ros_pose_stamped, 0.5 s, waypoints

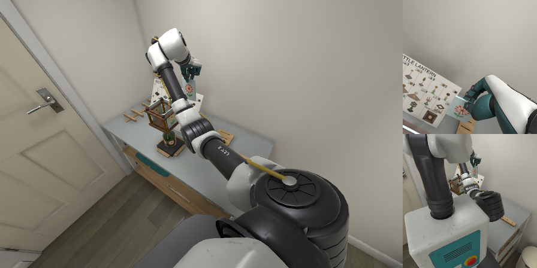R 597 -446 1154, 16 -6 -99, 29 -95 10, 0, tips 15 40 123, 24 52 125, 6 52 124, -10 42 56, -22 42 51. Base. Head -41 46. Camera 64 -58 1476, 51 -46 -73, -66 -75 1
pose: {position: {x: 0.5974, y: -0.4461, z: 1.1542}, orientation: {x: 0.985, y: 0.152, z: 0.076, w: 0.040}}
gripper: {position: 0.0000}
thumb: {thumb_x: 0.0149, thumb_y: 0.0401, thumb_z: 0.1231}
index: {index_x: 0.0239, index_y: 0.0519, index_z: 0.1255}
middle: {middle_x: 0.0060, middle_y: 0.0522, middle_z: 0.1242}
ring: {ring_x: -0.0101, ring_y: 0.0423, ring_z: 0.0562}
little: {little_x: -0.0220, little_y: 0.0424, little_z: 0.0509}
base: {forward: 0.0000, left: 0.0000, turn_left: 0.000}
head: {pan: -0.718, tilt: 0.802}

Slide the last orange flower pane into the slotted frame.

pose: {position: {x: 0.6282, y: -0.3260, z: 1.1914}, orientation: {x: 0.985, y: 0.153, z: 0.061, w: 0.044}}
thumb: {thumb_x: 0.0231, thumb_y: 0.0850, thumb_z: 0.0912}
index: {index_x: 0.0163, index_y: 0.0253, index_z: 0.1102}
middle: {middle_x: 0.0039, middle_y: 0.0302, middle_z: 0.1099}
ring: {ring_x: -0.0106, ring_y: 0.0418, ring_z: 0.0568}
little: {little_x: -0.0214, little_y: 0.0415, little_z: 0.0515}
